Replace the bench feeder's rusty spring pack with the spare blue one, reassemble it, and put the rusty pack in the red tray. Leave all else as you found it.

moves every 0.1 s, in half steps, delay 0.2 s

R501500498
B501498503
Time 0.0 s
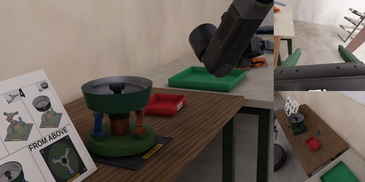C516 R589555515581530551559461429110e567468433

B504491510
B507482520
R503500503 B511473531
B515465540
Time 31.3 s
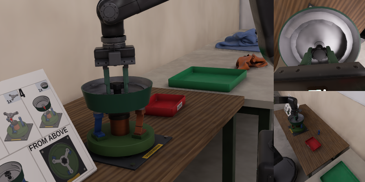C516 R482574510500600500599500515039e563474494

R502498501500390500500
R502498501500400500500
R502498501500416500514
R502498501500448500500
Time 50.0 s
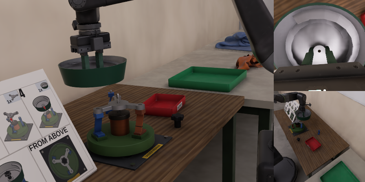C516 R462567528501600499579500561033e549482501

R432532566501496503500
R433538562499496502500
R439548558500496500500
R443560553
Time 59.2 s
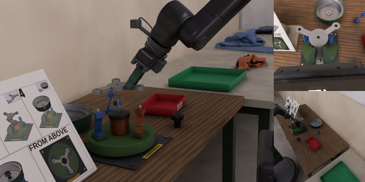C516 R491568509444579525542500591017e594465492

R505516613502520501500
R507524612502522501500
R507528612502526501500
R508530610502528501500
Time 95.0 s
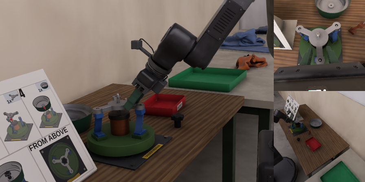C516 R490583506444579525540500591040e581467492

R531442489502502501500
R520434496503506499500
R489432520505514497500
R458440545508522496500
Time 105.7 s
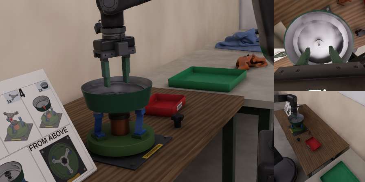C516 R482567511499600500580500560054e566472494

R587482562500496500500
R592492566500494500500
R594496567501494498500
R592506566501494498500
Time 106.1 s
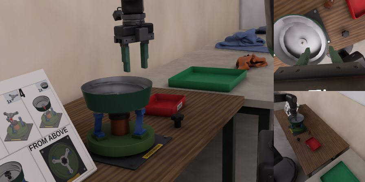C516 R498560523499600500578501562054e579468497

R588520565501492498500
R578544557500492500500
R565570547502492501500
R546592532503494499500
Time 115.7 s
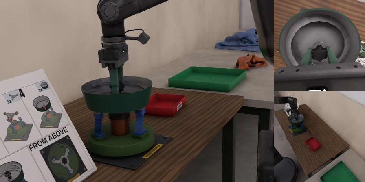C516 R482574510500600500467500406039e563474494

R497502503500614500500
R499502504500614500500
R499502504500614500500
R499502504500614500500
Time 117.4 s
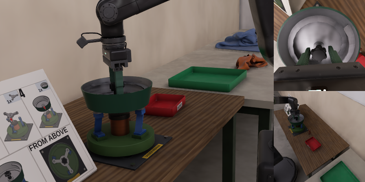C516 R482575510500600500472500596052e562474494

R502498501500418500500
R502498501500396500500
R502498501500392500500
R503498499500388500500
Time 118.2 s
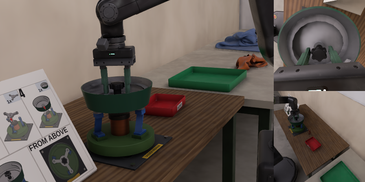C516 R482574510500600500400500508052e563474494

R502500501500386500500
R502500501500388500500
R503498499500388500500
R502498501500388500500
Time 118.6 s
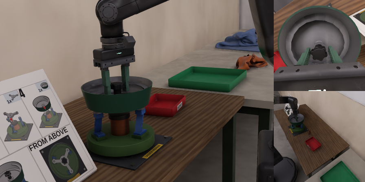C516 R481575510500600500428500431052e562474494

R502498501500388500500
R502498501500388500500
R502498501500386500500
R504498499500386500500
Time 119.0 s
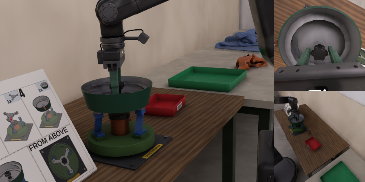C516 R481574510500600500502500400052e562474494

R504498499500388500500
R502498501498388499500
R502498501498388499500
R502498501500388500500
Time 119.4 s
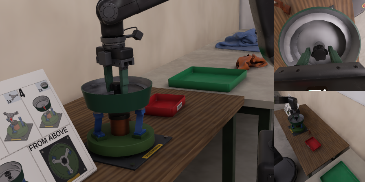C516 R482574510500600500576500434052e563474494

R503498499500388500500
R503498499500386500500
R502498501499388502500
R502498501499398502500
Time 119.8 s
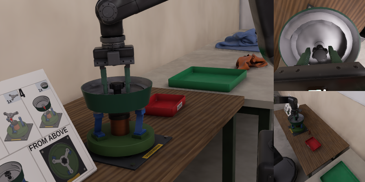C516 R481574510501600500599499512052e562474494

R502498501500414500460
R502498501500446500460
R502498501500476500460
hold
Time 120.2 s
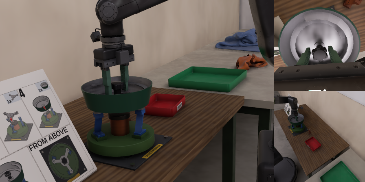C516 R481574510500600500569500573052e562474494

R502500501500500500460
R503500499500500500490
R503500499500500500490
R503500499500500500490
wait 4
R503500499500542500500
R503500499500582500500
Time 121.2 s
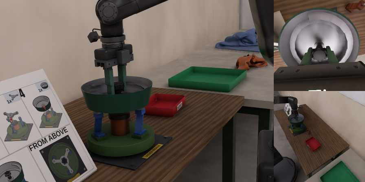C516 R481574510500600500565499576039e562474494

R503500499500604500500
R503500499500610500500
R501500498500614500500
R501500498500614500500
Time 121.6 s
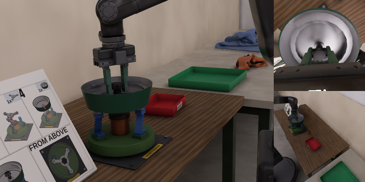C516 R482574510501600500593500538039e563474494

R501500498502614501500
R499500497502614501500
R498500499500614500500
R498500499502614501500
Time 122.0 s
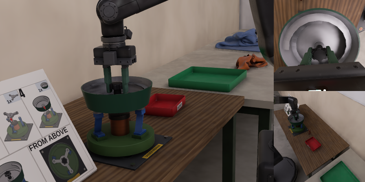C516 R482574510500600500590500457039e563474494

R498500499502614501500
R498500499500614500500
R497500501500614500500
R497500501502614501500
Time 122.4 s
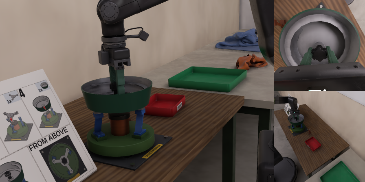C516 R482574510500600500529500404039e563474494

R497500501500614500500
R497500501500614500500
R497500503501614498500
R497500503501616498500
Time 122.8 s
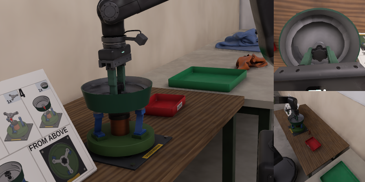C516 R482574510500600500449500414039e563474494

R499500504502616501500
R499500504502614501500
R499500504501614498500
R501500504501614498500
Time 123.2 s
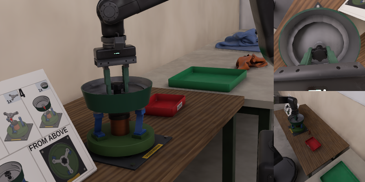C516 R482574509500600500402500481039e563474494

R501500504501614498500
R501500504501612498500
R501500503501604498500
R503500503501588498514
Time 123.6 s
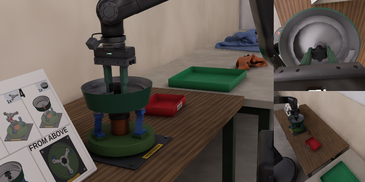C516 R481574509500600500420500560039e563474494

R503500503501556498500
R503500503500524500500
R502498501500508500500
R502498501
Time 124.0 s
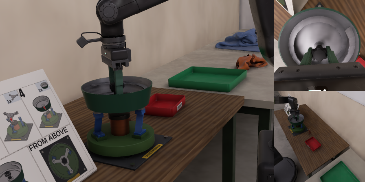C516 R481574510500600500469500595047e563474494

hold
hold
hold
hold
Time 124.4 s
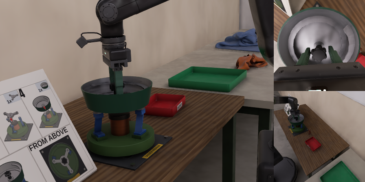C516 R481575510500600500473500596053e562474494

R503498499500460500500
R503498499500418500500
R502498501500396500500
R504498501500390500500
R504498501500388500500
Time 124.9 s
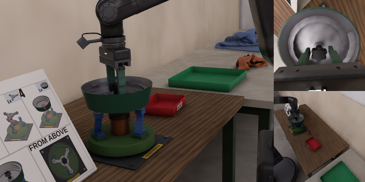C516 R481574510500600500446500584053e562474494

R503498499500388500500
R502498501500388500500
R502500501498388499500
R502500501498388499500
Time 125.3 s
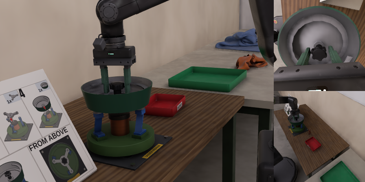C516 R482574510500600500402500518053e563474494

R502498501500388500500
R503498499500386500500
R503498499500386500500
R502498501500388500500
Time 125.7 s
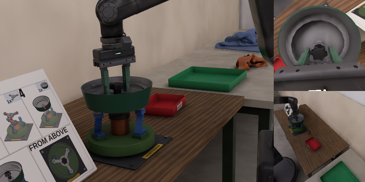C516 R481574510500600500420500440053e562474494

R504498501500388500500
R504500501500388500500
R503500499500388500500
R503498499500388500500
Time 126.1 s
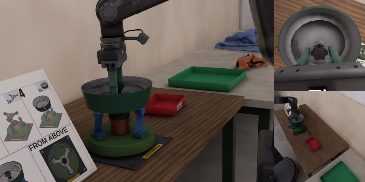C516 R482574510500600500492500400053e563474494

R502498501500386500500
R502498501500386500500
R502498501500388500500
R502498501500388500500
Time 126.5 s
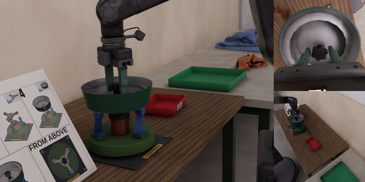C516 R482574510500600500568500427053e563474494

R502498501498388499500
R502498501498388499500
R503500499500390500500
R504500499500398500500
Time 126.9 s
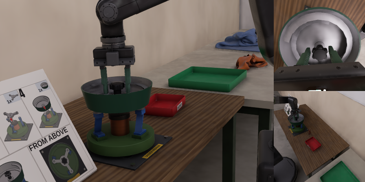C516 R482574510500600500600500501053e562474494

R503498499500414500460
R502498501499446502460
R502498501499476502460
hold
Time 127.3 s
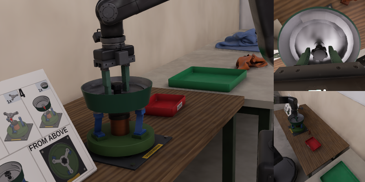C516 R482574510501600500573499568053e562474494

R502498501500500500460
R503498499500500500490
R502498501500500500490
R502498501500500500490
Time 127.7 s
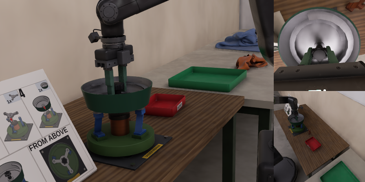C516 R482574510500600500565500576039e563474494

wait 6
R503498499500540500500
R503498499500582500500
R503500499500604500500
R503500499500610500500
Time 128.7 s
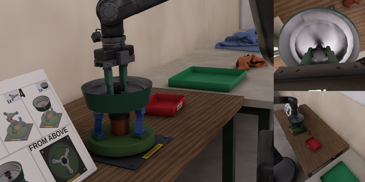C516 R482574510500600500579500561039e563474494

R502498501500612500500
R502498501500612500500
R500498500500612500500
R500498500500612500500
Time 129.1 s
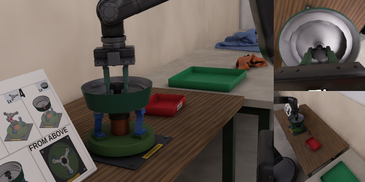C516 R482574510500600500599500486039e563474494

R500498500500614500500
R500498500500614500500
R500498500500612500500
R500498500500612500500
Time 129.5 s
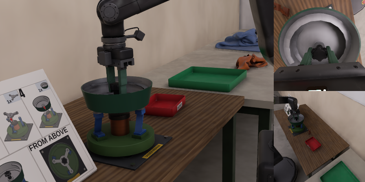C516 R482574510500600500556500417039e563474494

R500500500500614500500
R500500500500614500500
R500500500500612500500
R500500500500612500500
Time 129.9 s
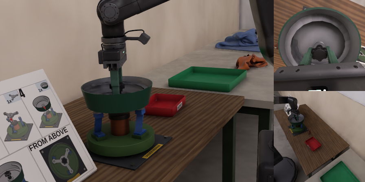C516 R482575510500600500476500403039e563474494

R499498502500612500500
R499498502500612500500
R499498502500614500500
R501498503500614500500
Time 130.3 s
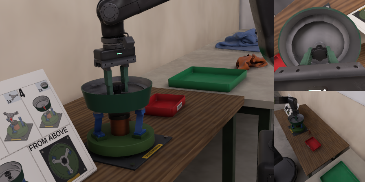C516 R482575510500600500412500452039e563474494

R501498503500612500500
R501498503500612500500
R501498503500614500500
R501498503500612500500
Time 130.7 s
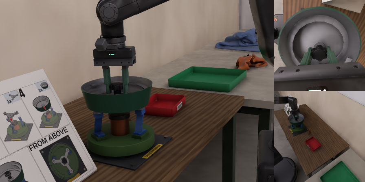C516 R482575510500600500406500533039e563474494

R502498501500602500500
R502498501500586500513
R502498501500554500500
R502498501500524500500
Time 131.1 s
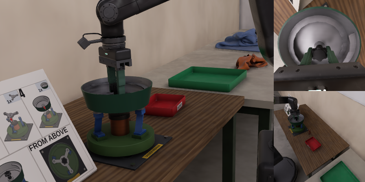C516 R482575510500600500456500590039e563474494

hold
hold
hold
hold
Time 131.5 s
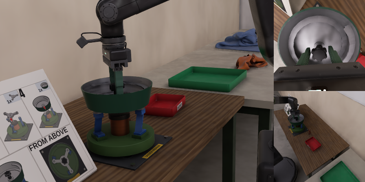C516 R481575510500600500473500596052e563474494

R504500501500462500500
R504500501500422500500
R502498501500400500500
R502498501500392500500
R503498499500388500500
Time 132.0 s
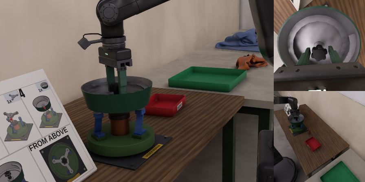C516 R482575510500600500440500580052e562474494

R503498499500386500500
R502498501500388500500
R502500501500388500500
R502500501498388499500
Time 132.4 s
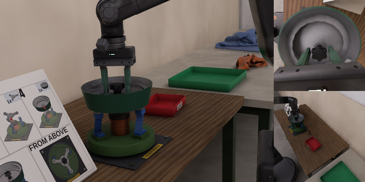C516 R482575510500600500400500509052e563474494

R502498501498386499500
R502498501500386500500
R503498499500388500500
R503498499500388500500
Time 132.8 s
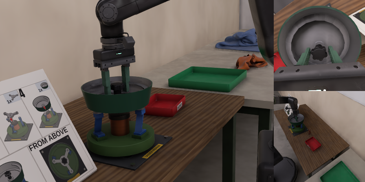C516 R481575510500600500426500432052e562474494

R502498501500388500500
R504498501500388500500
R504498501500388500500
R502498501500388500500
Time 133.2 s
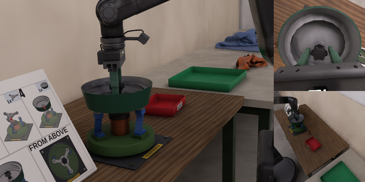C516 R482575510500600500500500400052e562474494

R502500501500386500500
R502500501498386499500
R503498499498388499500
R503498499500388500500
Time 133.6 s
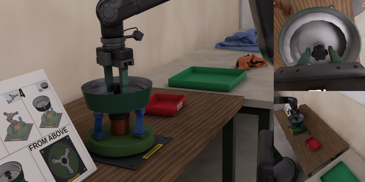C516 R482575510500600500575500433052e562474494

R503498499499388502500
R502498501499388502500
R502498501500390500500
R502498501500402500500
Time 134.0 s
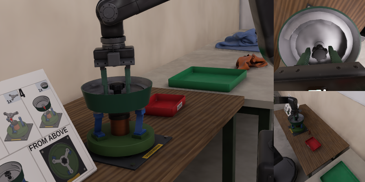C516 R482575510500600500600500510052e562474494

R502500501500420500460
R502498501500450500460
R502498501500478500460
hold
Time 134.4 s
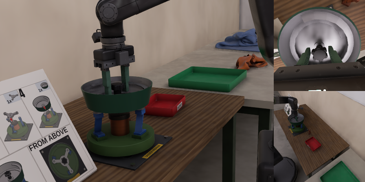C516 R482575510501600500572500569052e562474494

hold
R503500499499500502461
hold
hold
hold
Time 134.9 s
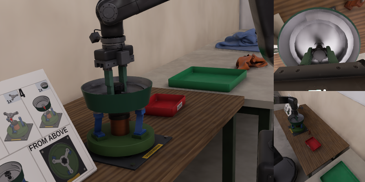C516 R482575510500600500569500573039e562474494

R503500499500538500500
R503500499500578500500
R503500499500600500500
R503500499500610500500
R503500499500614500500
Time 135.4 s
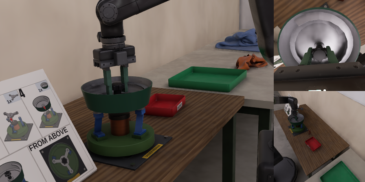C516 R482575510501600500590500543039e562474494

R501500498500614500500
R501500498502614501500
R501500498502614501500
R501500498502614501500
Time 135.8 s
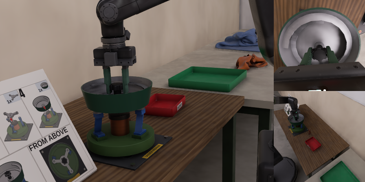C516 R482575510500600500593500463039e562474494

R500500500502614501500
R500500500502614501500
R500500500502614501500
R498500499501614498500
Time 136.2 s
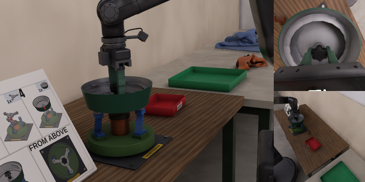C516 R482575510500600500535500406039e563474494

R500500500501614498500
R499500502503614499500
R499500502503614499500
R499500502501614498500
